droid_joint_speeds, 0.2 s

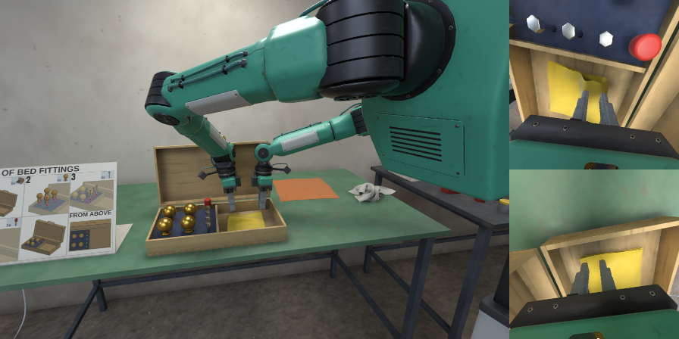R joints 68 -8 -98 48 83 -69 -19, 612 146 63, -7 10 -99, -97 22 9, 20. L joints 81 33 -117 72 101 -61 -68, 637 258 68, -13 -7 -99, 97 -23 -11, 20. Torso joints 782. Base. Camera -208 524 494, 88 -37 -30, -40 -92 -2

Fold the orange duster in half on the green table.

[0.21, 0.21, -0.02, 0.70, -0.18, -0.06, 0.53, 0.82, 0.32, 0.29, -0.11, 0.60, -0.18, 0.13, 0.30, 0.82, -0.014, 0.000, 0.000, 0.00]
